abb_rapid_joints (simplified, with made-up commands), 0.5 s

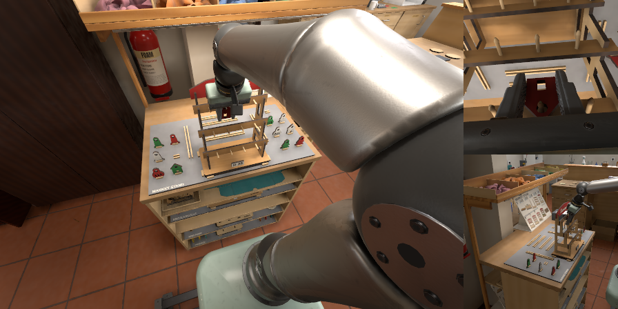R joints 6 -11 8 114 1 59 2, 433 24 220, 32 0 -95, 0 100 0, 33. Torso joints 394. Base. Camera 7 129 551, 62 -18 -76, -28 -96 0
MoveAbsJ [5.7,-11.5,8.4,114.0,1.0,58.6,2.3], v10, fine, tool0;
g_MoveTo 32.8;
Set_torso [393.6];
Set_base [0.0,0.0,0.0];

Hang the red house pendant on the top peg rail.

MoveAbsJ [5.7,-11.5,8.4,114.0,1.0,58.6,2.2], v10, fine, tool0;
g_MoveTo 45.8;
Set_base [0.0,0.1,0.0];
